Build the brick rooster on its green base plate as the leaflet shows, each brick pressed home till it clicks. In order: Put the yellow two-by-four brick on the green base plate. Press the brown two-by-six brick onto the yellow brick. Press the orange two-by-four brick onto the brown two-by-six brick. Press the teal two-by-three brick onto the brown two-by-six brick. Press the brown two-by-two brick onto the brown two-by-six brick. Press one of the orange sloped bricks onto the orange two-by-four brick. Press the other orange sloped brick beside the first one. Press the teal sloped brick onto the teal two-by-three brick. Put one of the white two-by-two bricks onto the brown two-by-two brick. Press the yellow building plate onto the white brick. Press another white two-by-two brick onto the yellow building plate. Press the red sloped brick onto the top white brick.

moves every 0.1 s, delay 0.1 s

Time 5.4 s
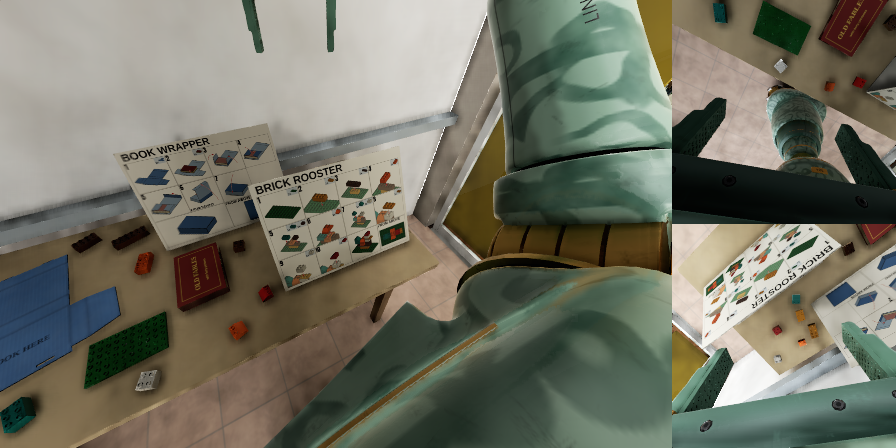C549 R484521367500600500400500497110e541488327 L398539270500600501575499566110e391494197 E459549

B500480536
B501473549
B501467559
B501463566
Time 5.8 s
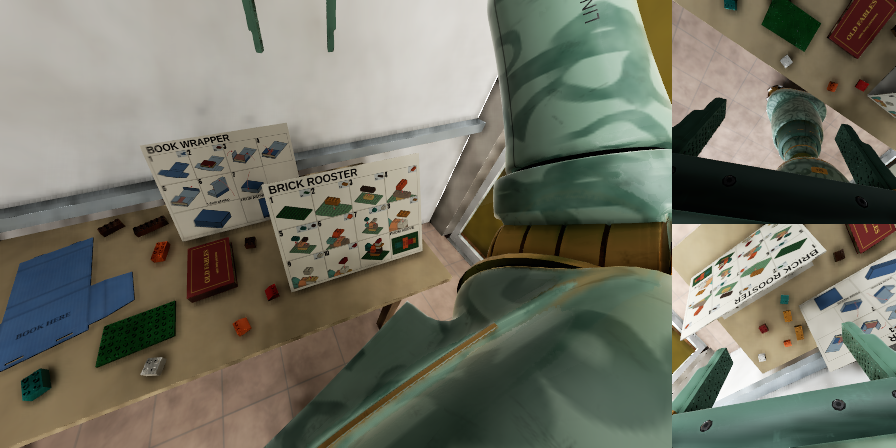C549 R484521367500600500400500497110e542488326 L398539270500600501575499566110e389494199 E459549

B502460571
B502459573
B502460571
B502463566
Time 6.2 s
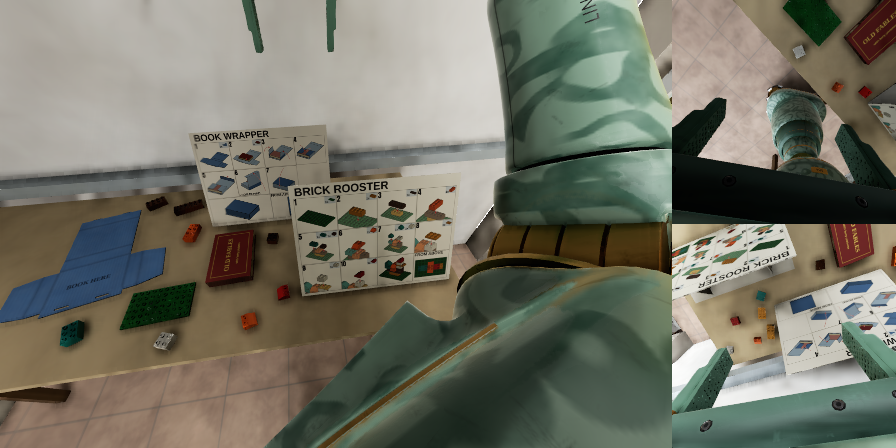C549 R484521367500600500400500497110e542488325 L398539270500600501575499566110e389494199 E459549

B501468558
B500474548
B500480535
B500488521
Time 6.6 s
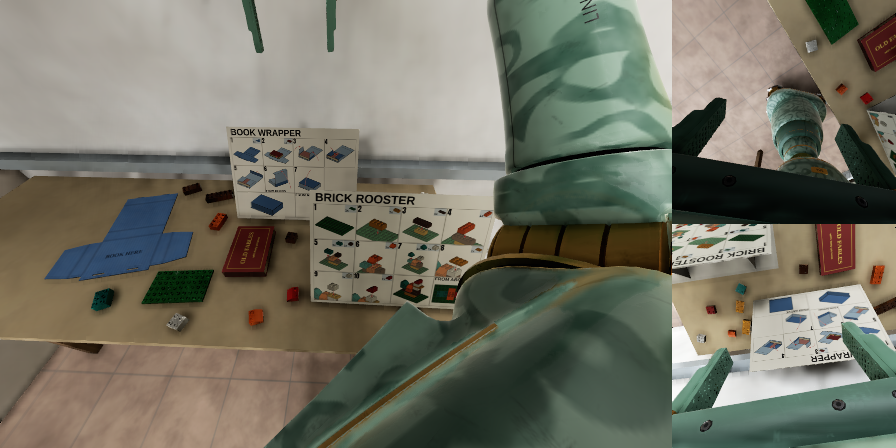C549 R484521367500600500400500497110e541488326 L398539270500600501575499566110e390494198 E459549

hold
hold
hold
hold
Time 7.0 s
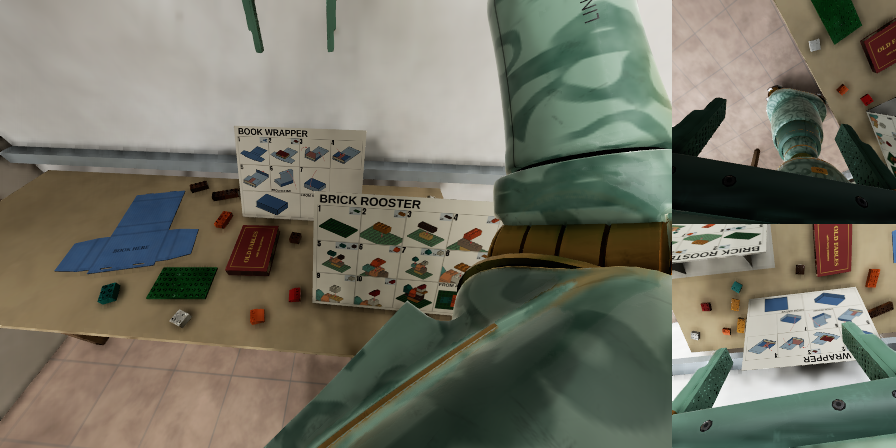C549 R484521367500600500400500497110e541488327 L398539270500600501575499566110e391494197 E459549

hold
hold
hold
R506510503499506500500
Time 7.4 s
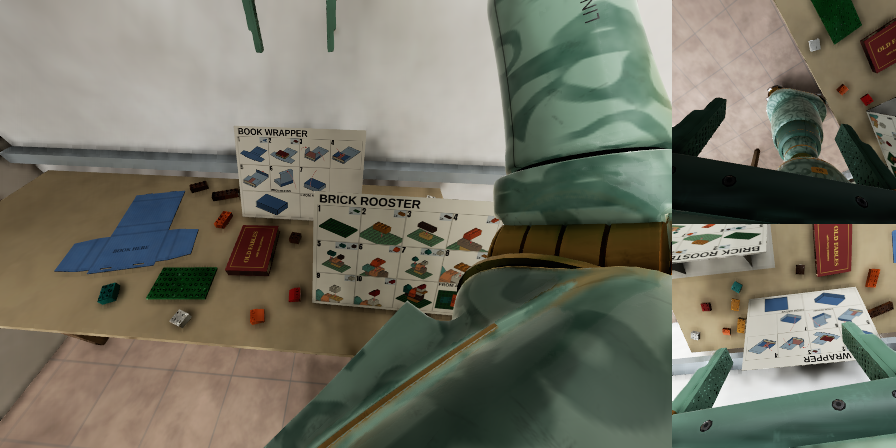C549 R484521367500600500400500497110e540488327 L398539270500600501575499566110e391494197 E459549

R514523507497512500494
R522536513495518500500
R526543516494523500495
R527546517494525500500
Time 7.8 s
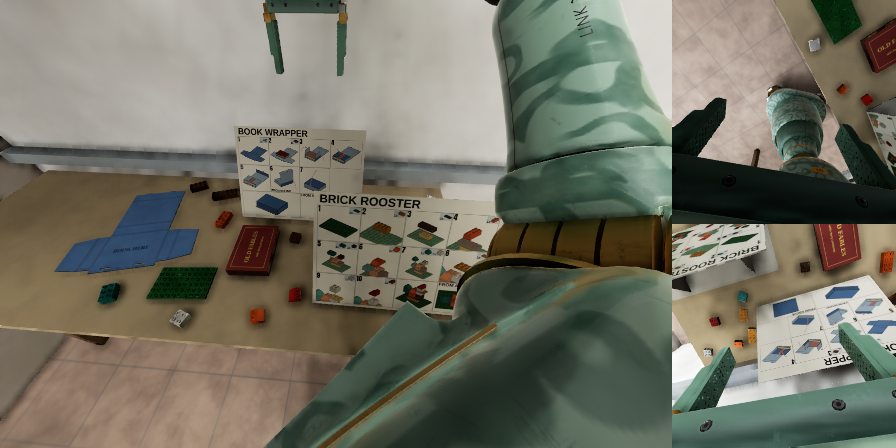C549 R491532371499600495402500518099e546493331 L398539270500600501575499566110e391494197 E459549

R528545518495524501493
R530543520495522501500
R532541521495521502497
R536538520497523502500
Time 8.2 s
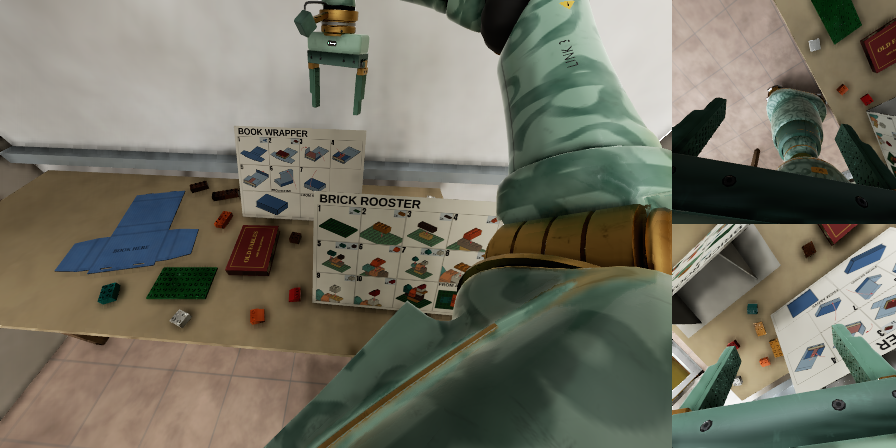C549 R503552380495599487414502551089e557505337 L398539270500600501575499566110e391494197 E459549

R540536518498525502497
R541535515498526502500
R541534514499527502500
R540534514500527502500
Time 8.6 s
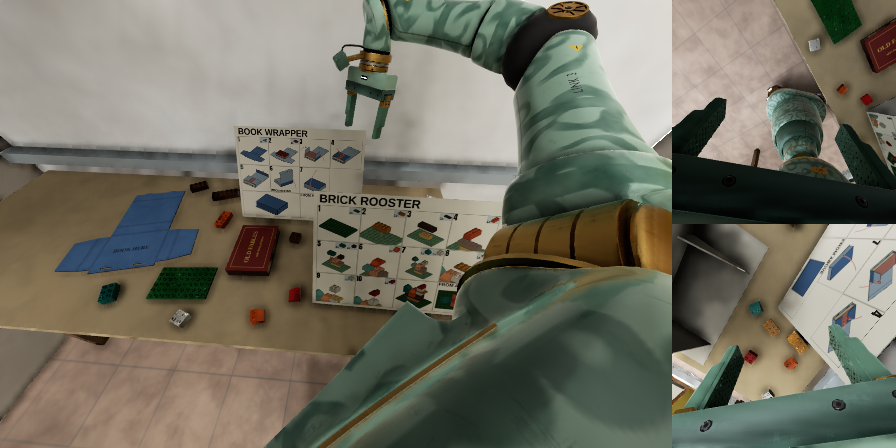C549 R520568387487598487439502579086e570516338 L398539270500600501575499566110e391494197 E459549

R538535514500527502495
R534539514500527503500
R529544514500527504497
R522548514500526504500
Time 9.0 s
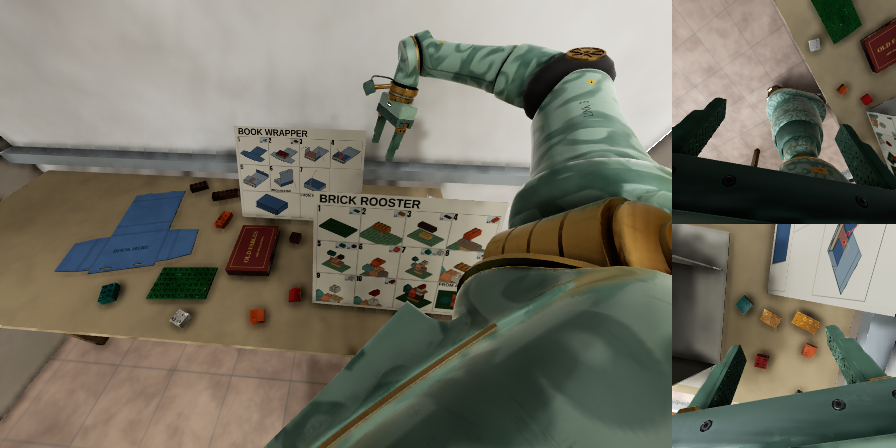C549 R536585394478597493476501597078e583526335 L398539270500600501575499566110e391494197 E459549

R515552515500526504497
R506554514501523504500
R499555514502521505496
R493555513502518505500e485517507
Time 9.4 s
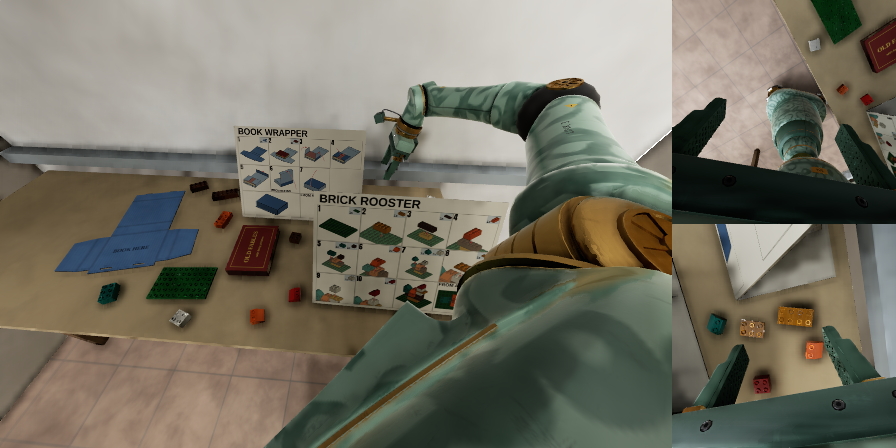C549 R541608400472596502512501599071e585535335 L398539270500600501575499566110e391494197 E459549

R490553511502516504500e480518509
R491544507502510503500
R495534503502505502500
R497518501
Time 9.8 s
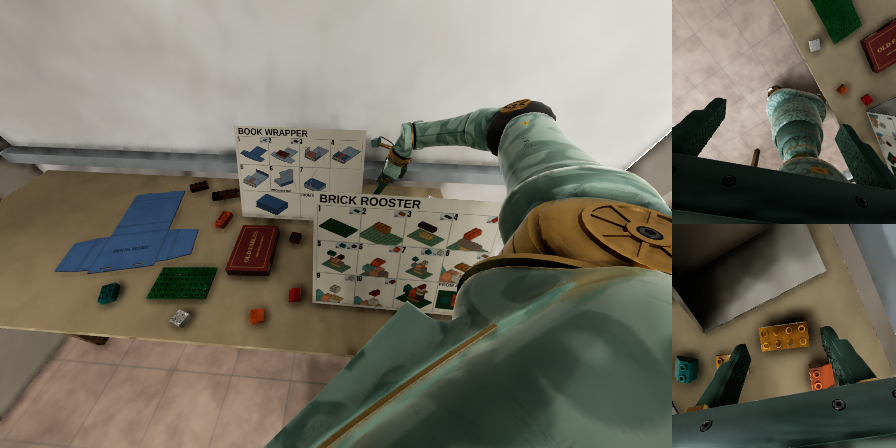C549 R539629404468594510532501595071e578543338 L398539270500600501575499566110e391494197 E459549

R498505500
hold
hold
hold
R500510497500503500500
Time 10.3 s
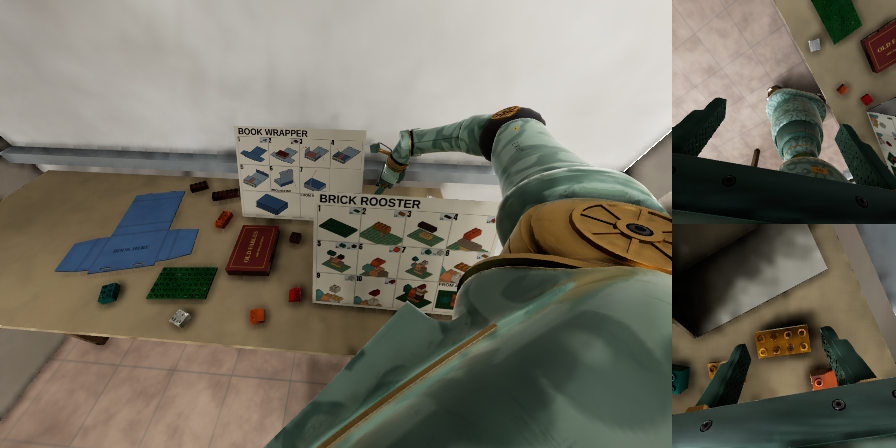C549 R538632405467594512533500595071e576546338 L398539270500600501575499566110e391494197 E459549

R500520495499506500500
R500523497
R500520499500502500500
R500512499
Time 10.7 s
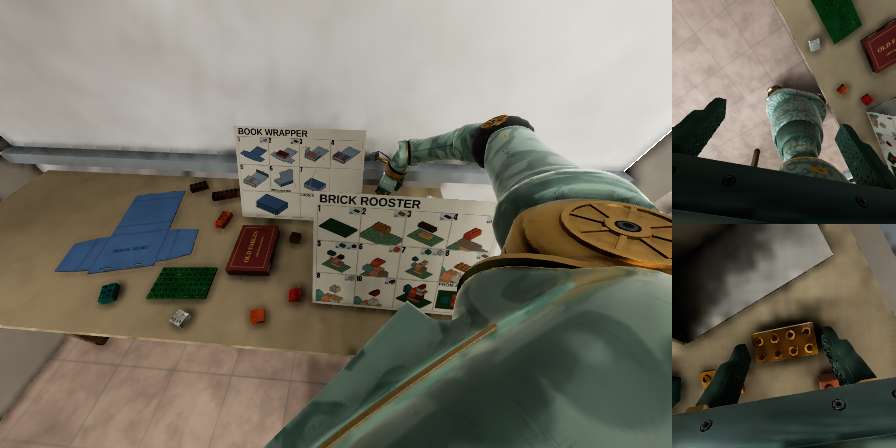C549 R538641403468594512538501593071e575549338 L398539270500600501575499566110e391494197 E459549

hold
hold
R500499500500500500460
R500500500500500500460
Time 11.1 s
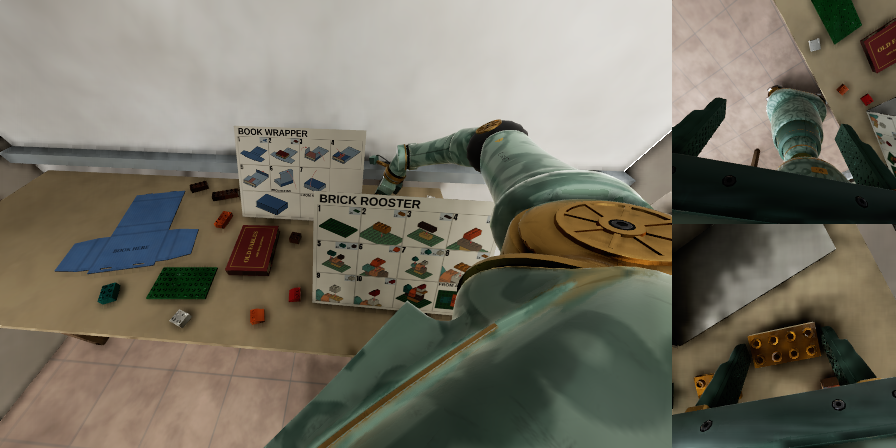C549 R538643403468594513539501592066e573551339 L398539270500600501575499566110e391494197 E459549

R500500500500500500490
R501500499500500500490
R501500499500500500490
hold
R500500500
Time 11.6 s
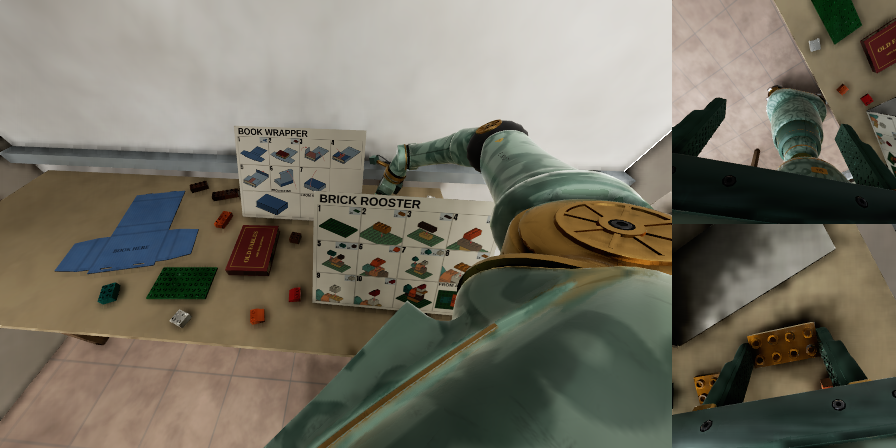C549 R538643403468594513539501592062e574551339 L398539270500600501575499566110e391494197 E459549

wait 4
R500487498
R500476493499500501500
R501475474494499506500
R501479456489498510500
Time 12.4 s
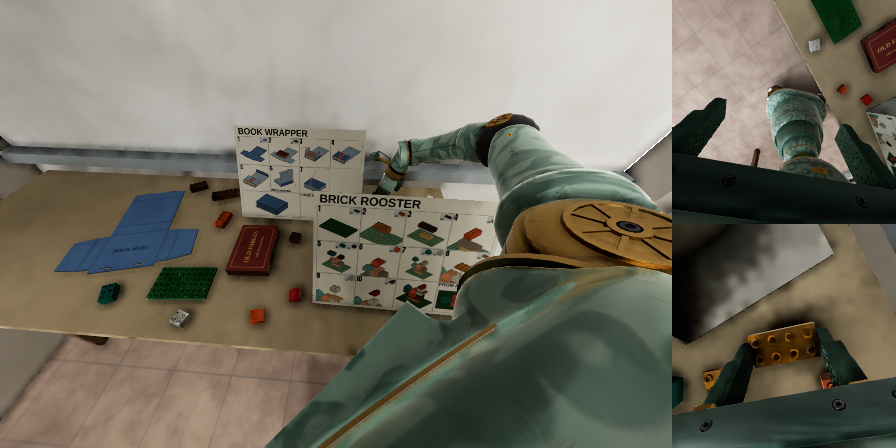C549 R538638402468594513539501592062e577547338 L398539270500600501575499566110e391494197 E459549

R503474451489496512500
R505466455491494511500
R504456467496492507500
R501448478500489504500
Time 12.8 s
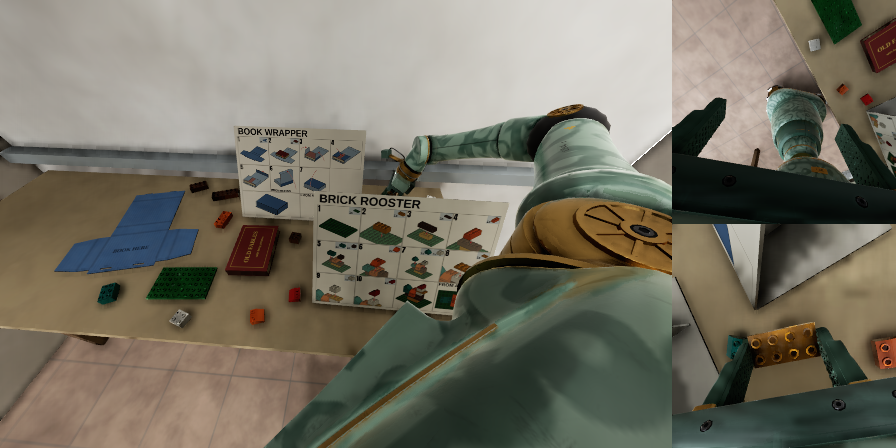C549 R539626383454589498532519593062e594541329 L398539270500600501575499566110e391494197 E459549

R496446485504486500500
R490448488506483498500
R481454486507480496500
R473463482507478495500
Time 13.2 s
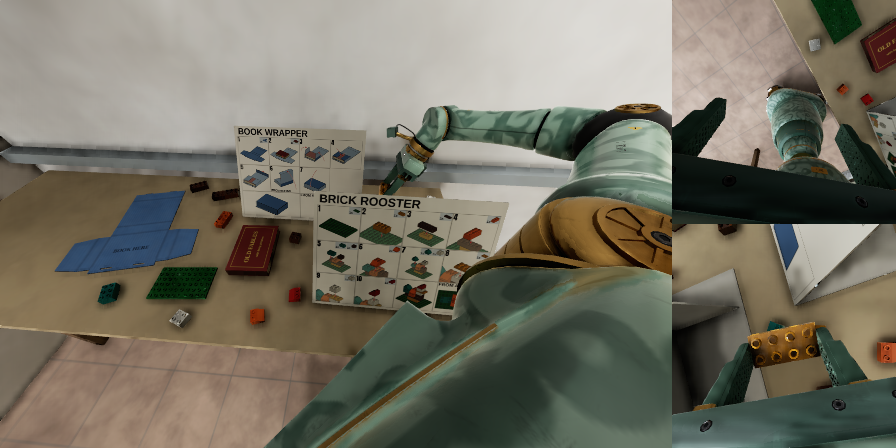C549 R538604376454588494513514598062e603538321 L398539270500600501575499566110e391494197 E459549

R467476478507477495500
R466486476507477495500
R471492480506481496500
R478495485504486497500
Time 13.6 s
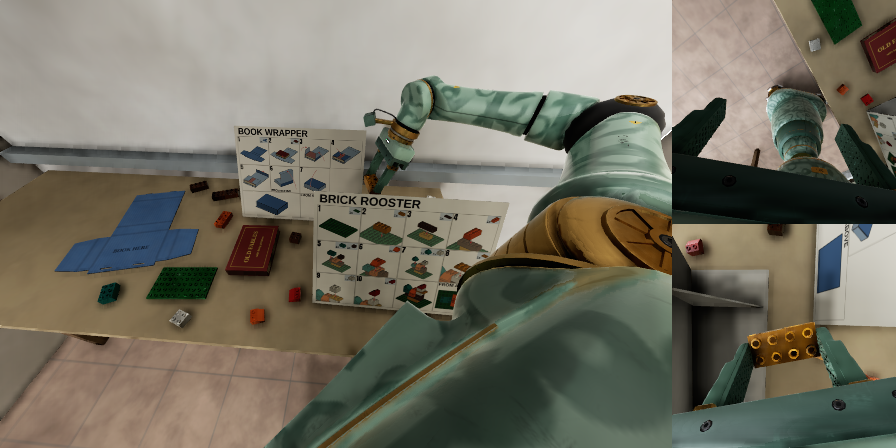C549 R525593367464593490481503598062e599537325 L398539270500600501575499566110e391494197 E459549

R488497491502492499500
hold
hold
hold
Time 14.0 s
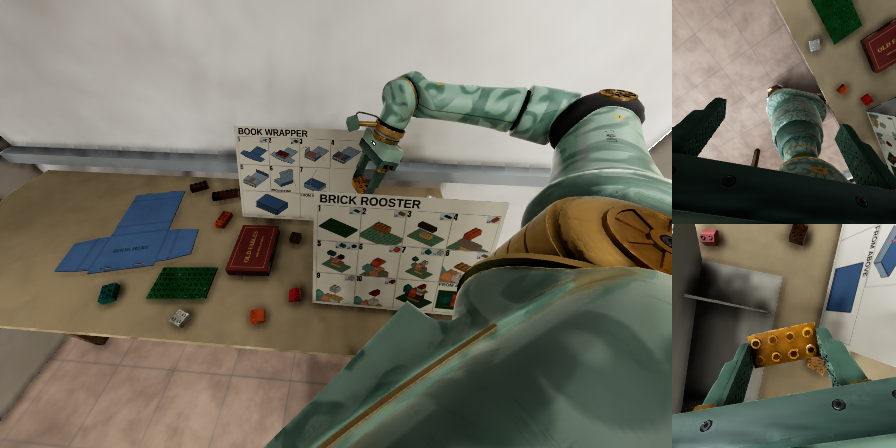C549 R519592363468594489468500595062e596536328 L398539270500600501575499566110e391494197 E459549

hold
B502500502
B504501505
B507502509
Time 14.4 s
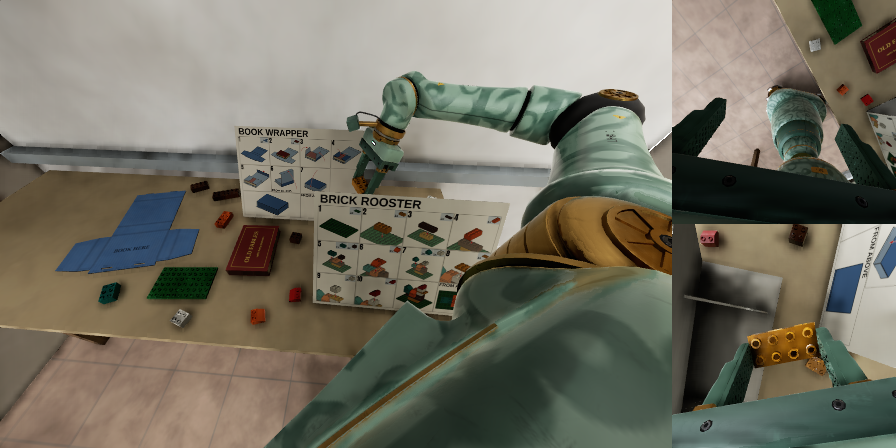C549 R519592363468594489468500595062e596536328 L398539270500600501575499566110e391494197 E459549

B510503513
B513503516
B516504519
B518504523
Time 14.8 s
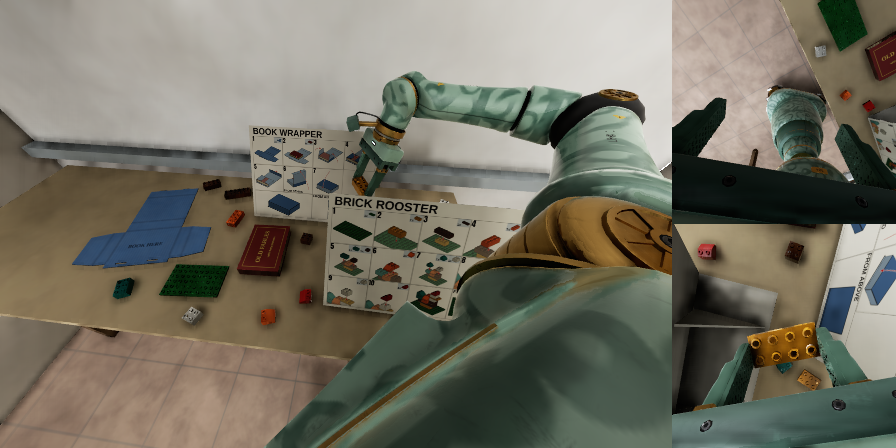C549 R519592363468594489468500595062e597536327 L398539270500600501575499566110e392494197 E459549

B520505526
B522506528
B524507530
B526507533
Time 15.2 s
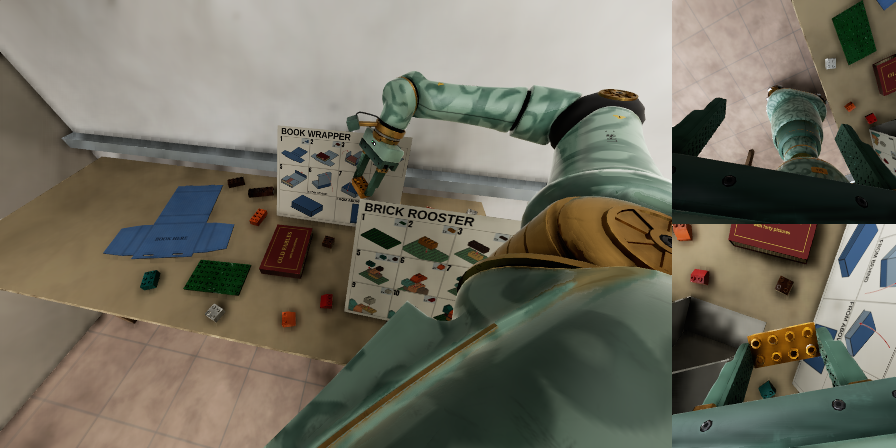C549 R519592363468594489468500595062e598536326 L398539270500600501575499566110e392494198 E459549

B527507534
B528507535
B528507536
B528507536
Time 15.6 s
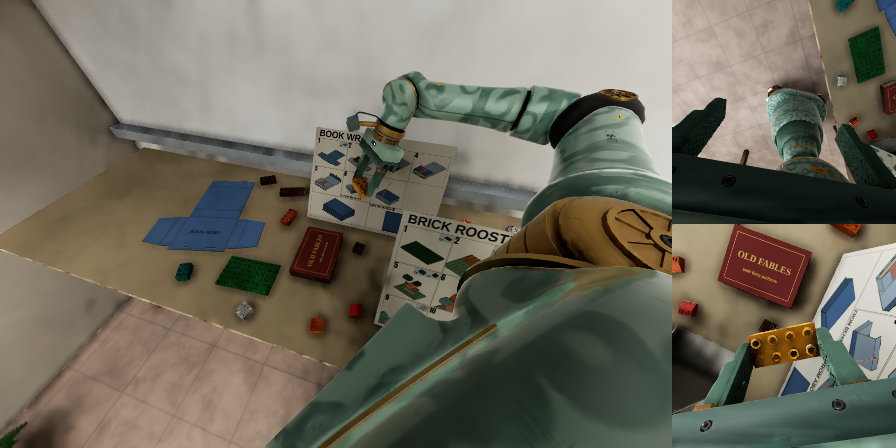C549 R519592363468594489468500595062e599536325 L398539270500600501575499566110e392494197 E459549

B528508536
B528508535
B527507535
B526506534
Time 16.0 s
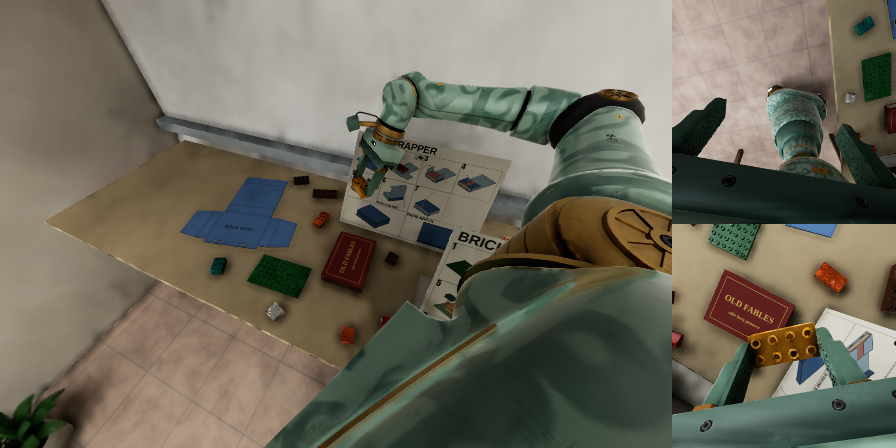C549 R519592363468594489468500595062e599536326 L398539270500600501575499566110e392494198 E459549

B525506531
B524506529
B522506527
B519505525
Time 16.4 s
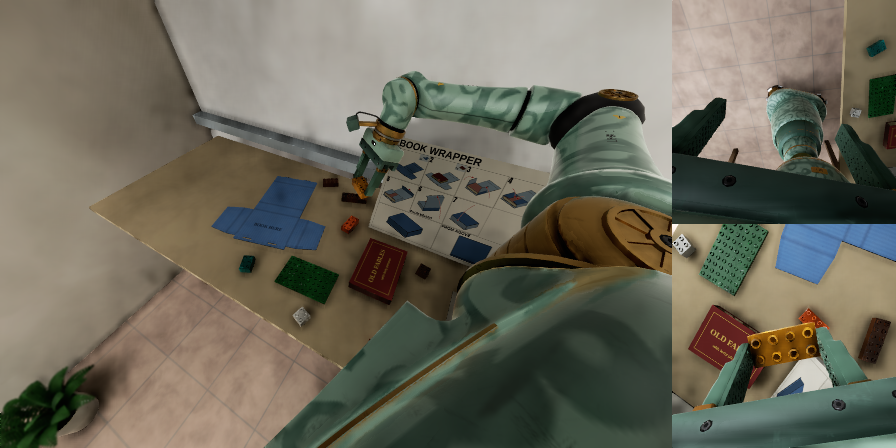C549 R519592363468594489468500595062e598536326 L398539270500600501575499566110e392494197 E459549

B517504522
B514504518
B512503515
B509502512
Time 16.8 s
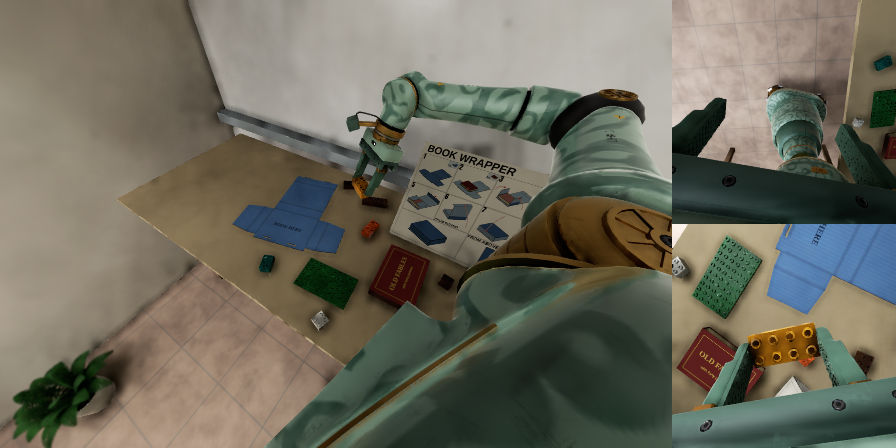C549 R519592363468594489468500595062e597536327 L398539270500600501575499566110e392494197 E459549

B506501508
hold
hold
R500501498500499500500
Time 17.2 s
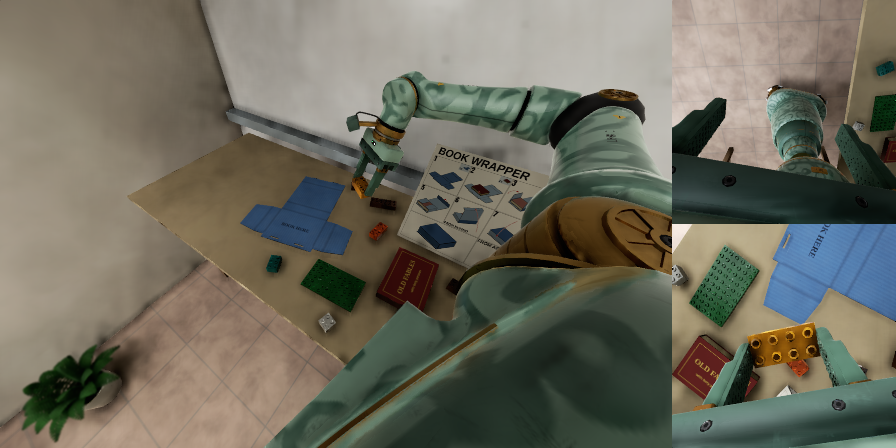C549 R519592363468594489468500595062e596536328 L398539270500600501575499566110e391494197 E459549

R496508490500495500500
R491518480500491500500
R486527470500486500500
R484534462500482501500
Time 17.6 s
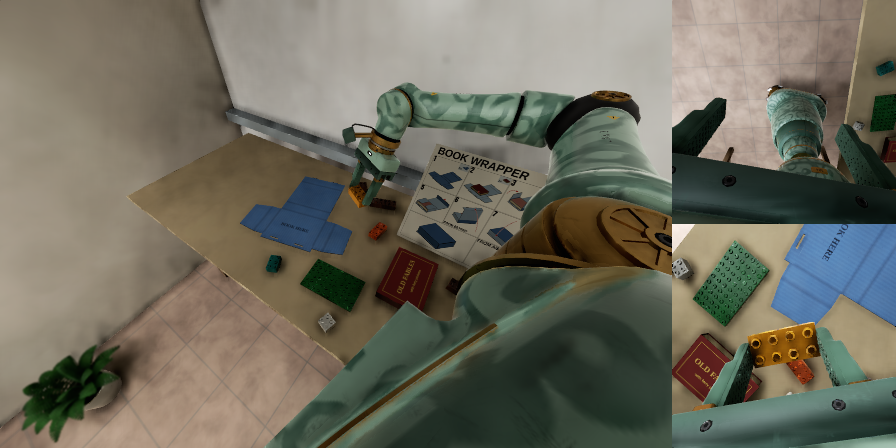C549 R516597357469594486459500591062e595537328 L398539270500600501575499566110e391494197 E459549

R483538459500480501500
R482538458500480501500
R482538458500480500500
R482537459500480500500
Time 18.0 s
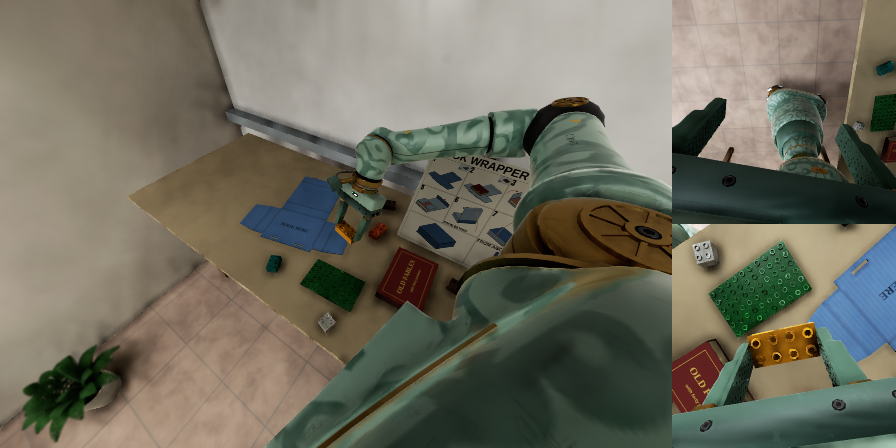C549 R508614339474594478434500575062e590540332 L398539270500600501575499566110e391494197 E459549

R482537459499480500500
R483537461499482501500e468514513
R489534473500488501500
R495528487500494501500
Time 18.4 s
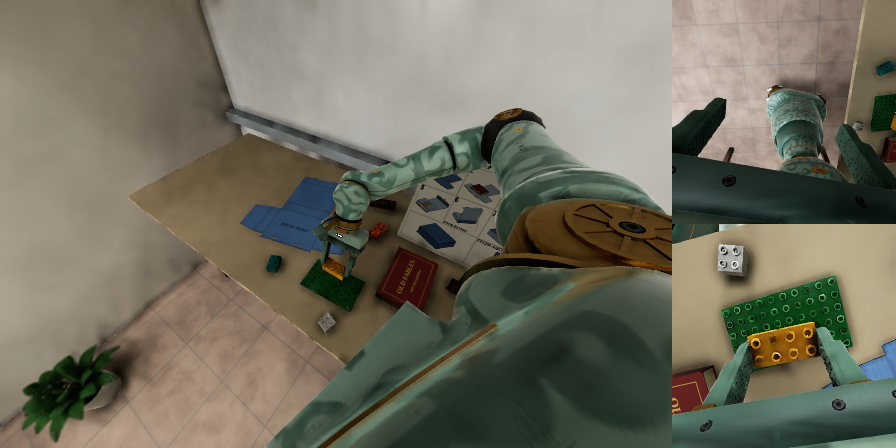C549 R500631323482594471415500553062e577547338 L398539270500600501575499566110e391494197 E459549

R499516495500497500500
R501505499
hold
R500499500
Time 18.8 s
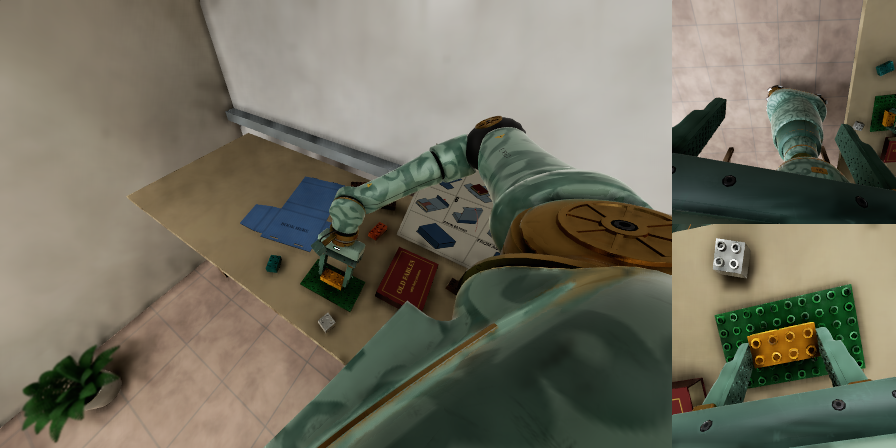C549 R499637321483594470413500550062e572550339 L398539270500600501575499566110e391494197 E459549

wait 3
R500499500
hold
R500499500
hold
hold
R499503500
R499506500
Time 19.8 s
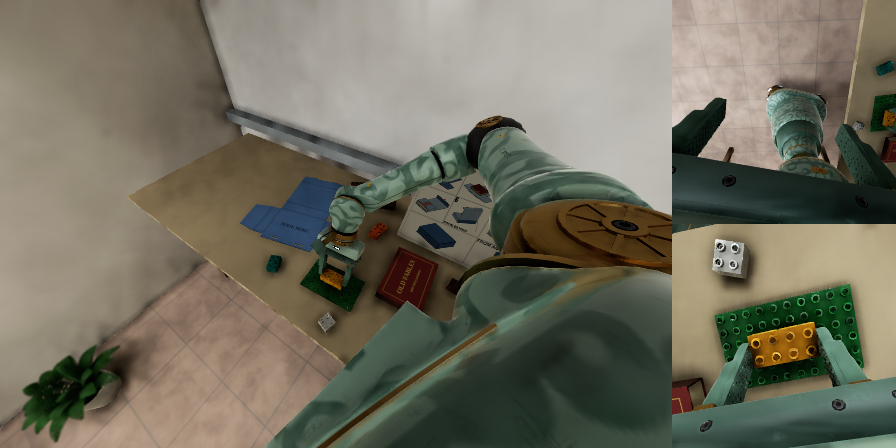C549 R499637321483594470413500550062e572550339 L398539270500600501575499566110e391494197 E459549

R499507500
R500506500
R501504500
R501503500
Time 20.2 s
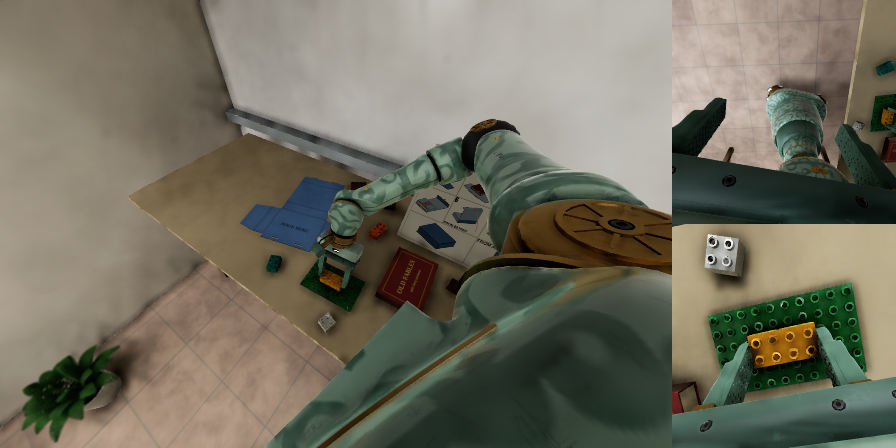C549 R499640321483594470413500550062e571551339 L398539270500600501575499566110e391494197 E459549

R500501500
R499500500
R499500499
hold
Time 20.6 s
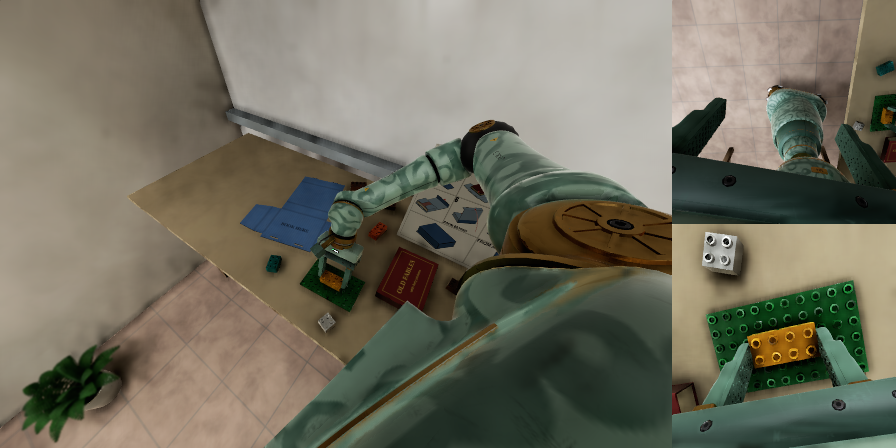C549 R499640321483594470413500550062e570552339 L398539270500600501575499566110e391494197 E459549

R501500499
R502500499
R502500500
R501501501
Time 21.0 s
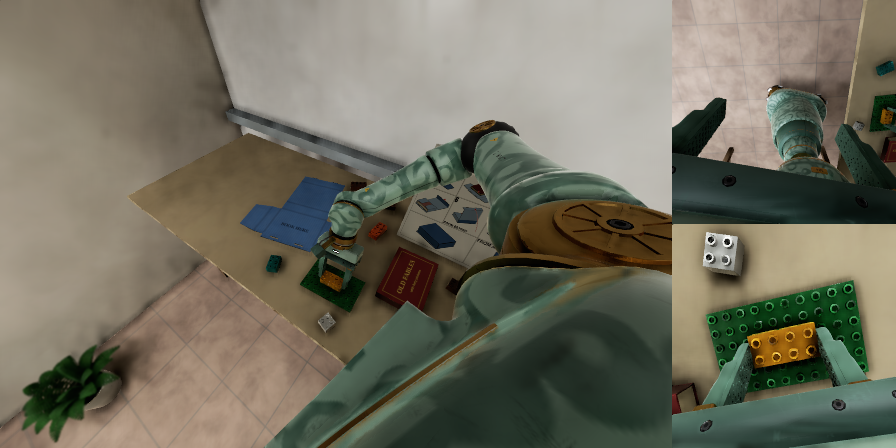C549 R499640321483594470413500550062e571552339 L398539270500600501575499566110e391494197 E459549

R500504501
R500508500
R500511500
R500514500
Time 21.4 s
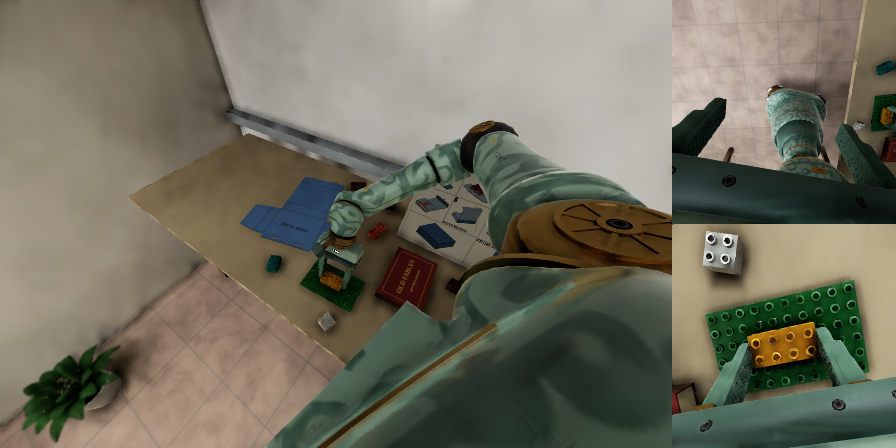C548 R499641322483594470413500550062e570552340 L398539270500600501575499566110e391494197 E459549

R500513500500500500500
hold
hold
R500514499
R500515499
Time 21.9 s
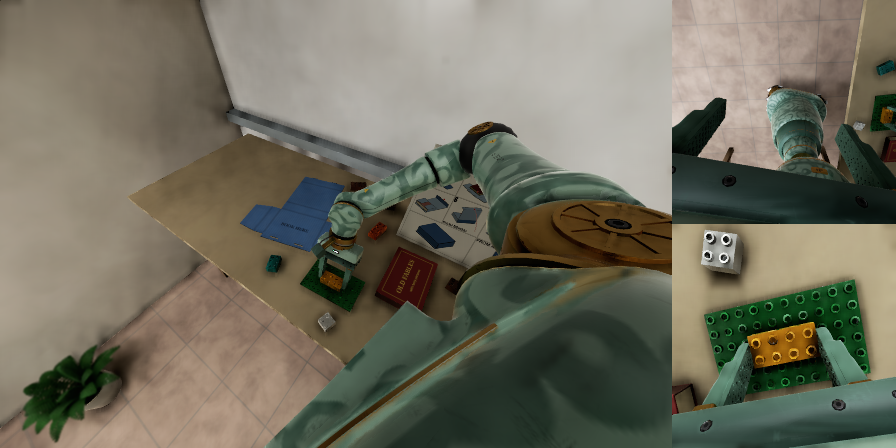C548 R499641322483594469413500550062e570553340 L398539270500600501575499566110e391494198 E459549

R500516499500501501500
hold
hold
R500508499
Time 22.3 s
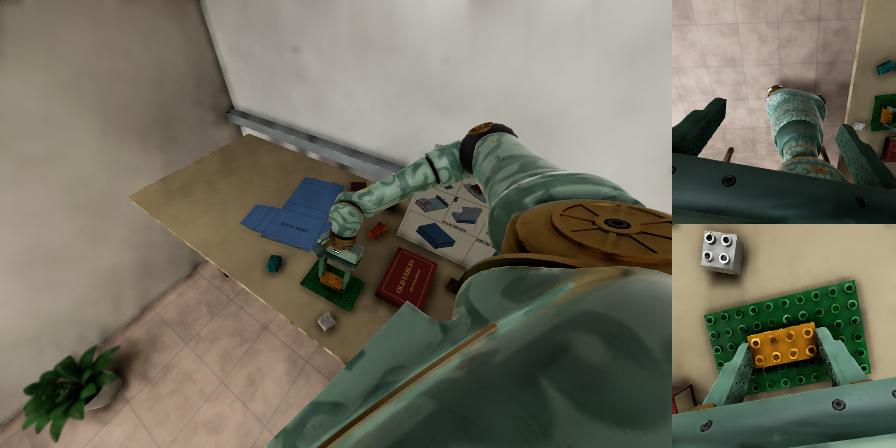C548 R499642322482593469413500550062e570553340 L398539270500600501575499566110e391494198 E459549

R500502499
R500500499500500500500
R500499499500500500512
hold
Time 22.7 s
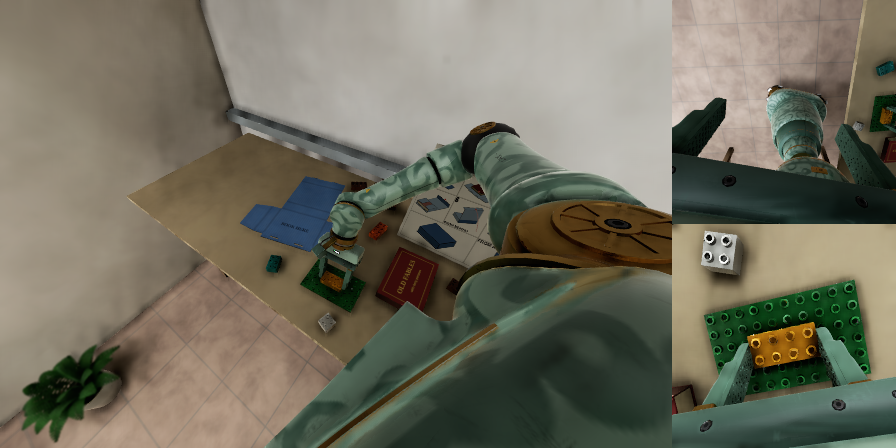C549 R499641321482593469414500550065e571552339 L398539270500600501575499566110e391494197 E459549

hold
hold
R500498501
R500487503501500500500
R502477508502499500500
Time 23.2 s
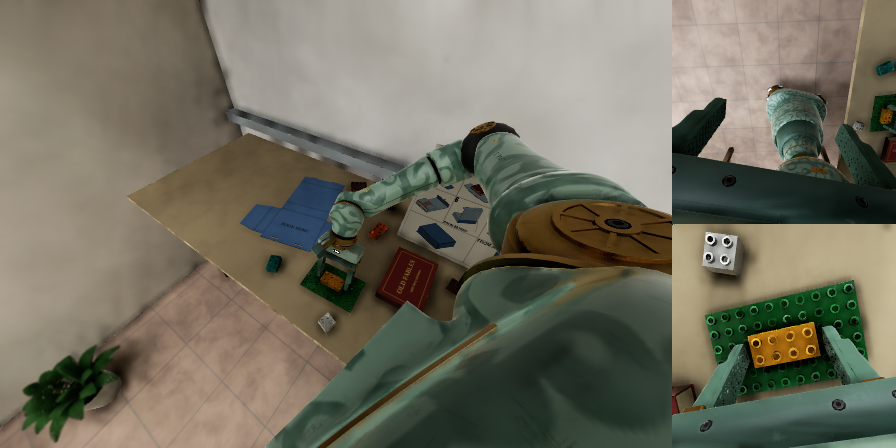C549 R499640321482593469414500550074e571552339 L398539270500600501575499566110e391494197 E459549

R508479526504497499500
R513486546507495498509
R516491556509495498500
R518493557509495498516
